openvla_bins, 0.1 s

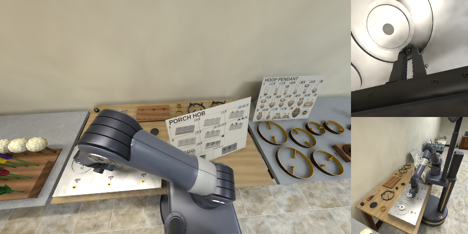R -359 284 657, 0 59 81, 97 19 -14, 12. Base. Camera 778, 0 -59 -81

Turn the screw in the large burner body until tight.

129 128 128 128 123 120 28 128 128 128
